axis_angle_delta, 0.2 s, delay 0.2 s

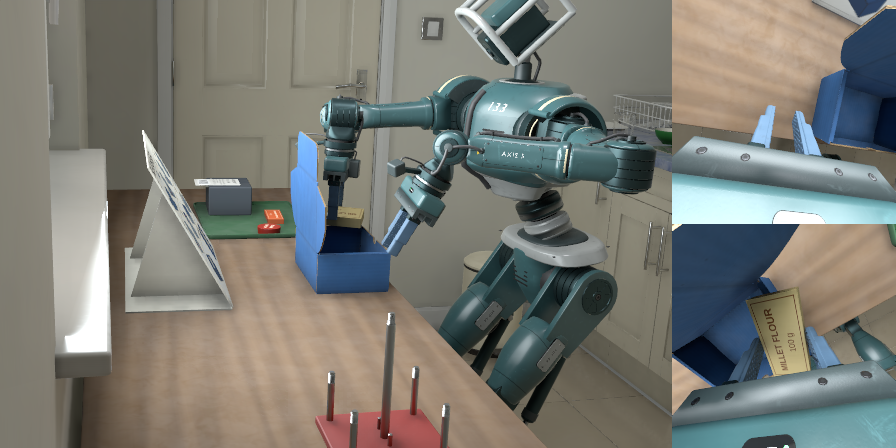R 469 15 917, 4 2 -100, -47 -88 -3, 59. L 474 328 928, 43 -17 -89, -11 -98 13, 26. Base. Camera 1149 1817 1376, -34 -91 -25, -94 34 4

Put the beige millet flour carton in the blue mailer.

right position: 1.6 9.1 -0.8; rotation: -0.07 0.09 0.99 14.7; gripper: 4.9
left position: 0.0 0.0 0.0; rotation: -0.91 -0.23 -0.34 0.1
base: 0.0 0.0 0.0
